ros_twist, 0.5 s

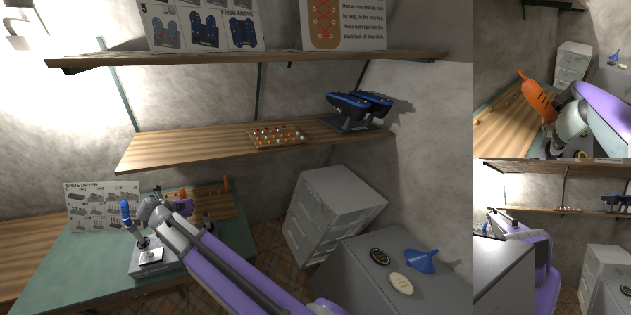R 502 437 273, 45 26 -85, 33 -94 -10, 19, tips 14 28 122, 24 62 123, 6 63 122, -8 29 64, -17 31 57. Base. Camera 42 176 922, 80 2 -60, 3 -100 0

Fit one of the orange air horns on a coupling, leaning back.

twist: {linear: {x: -0.069, y: 0.011, z: -0.003}, angular: {x: 0.03, y: 0.00, z: 0.00}}
gripper: {position: 0.004}
thumb: {thumb_x: -0.002, thumb_y: -0.007, thumb_z: 0.003}
index: {index_x: 0.000, index_y: 0.004, index_z: 0.000}
middle: {middle_x: 0.000, middle_y: 0.005, middle_z: 0.002}
ring: {ring_x: 0.000, ring_y: 0.000, ring_z: 0.000}
little: {little_x: 0.000, little_y: 0.000, little_z: 0.000}
cmd_vel: {linear: {x: 0.000, y: 0.000}, angular: {z: 0.000}}
